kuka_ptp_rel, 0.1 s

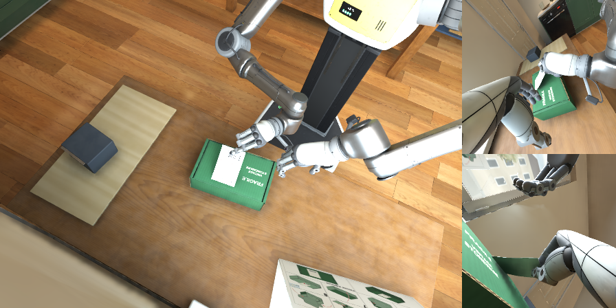R joints 37 25 -63 105 120 96 -115, 668 -117 140, 76 -53 -38, 49 7 87, 0, tips 17 43 134, 18 54 135, 7 49 67, -11 47 60. L joints 104 49 -131 98 -33 5 135, 624 75 181, 6 2 -100, -49 87 -1, 73, tips 11 -7 134, 25 -95 135, 6 -96 135, -11 -95 131. Torso joints 752. Base. Camera 1090 60 989, -43 -19 -88, -55 83 9

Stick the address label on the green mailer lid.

R: PTP_REL {A1 -0.29, A2 -0.16, A3 -1.21, A4 -1.08, A5 -1.31, A6 0.53, A7 1.95}
L: PTP_REL {A1 -0.31, A2 -3.87, A3 1.41, A4 -5.95, A5 -1.20, A6 6.03, A7 1.43}
L: GRIP(64.7)
L: SET_index({index_x 0.0, index_y 1.0, index_z 0.0})
L: SET_middle({middle_x 0.0, middle_y 1.3, middle_z 0.0})
L: SET_ring({ring_x 0.0, ring_y 1.0, ring_z 0.0})
